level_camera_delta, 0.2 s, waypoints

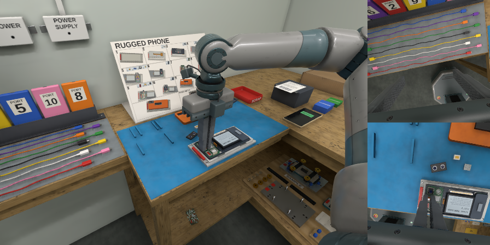R 62 351 399, 0 100 0, 85 0 53, 7. L -455 157 236, 0 100 0, 88 0 47, 128. Base. Head -28 34. Camera 383, 0 56 83, 100 0 0

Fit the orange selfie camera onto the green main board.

R500504500500500500493 L500500500500500500500
